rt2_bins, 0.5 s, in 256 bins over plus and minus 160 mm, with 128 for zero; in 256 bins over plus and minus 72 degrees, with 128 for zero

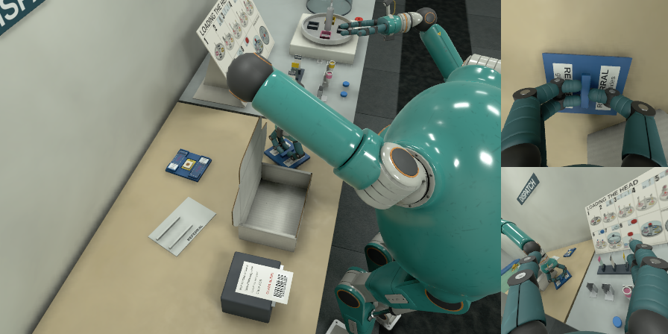R 465 -308 238, 63 77 -7, 68 -59 -44, 126, tips 0 -75 146, 12 74 147, -12 74 147. L 421 69 10, 1 -2 -100, -99 15 -1, 7, tips 0 13 128, 12 -11 130, -12 -11 130. Base. Camera -61 797 925, 43 -50 -75, -76 -65 0

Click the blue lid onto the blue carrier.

0 128 128 128 128 128 128 0 128 128 128 128 128 128 128 128 128 138 129 144 130 126 131 255 128 128 128 128 128 128 128 128 128 128 128 128
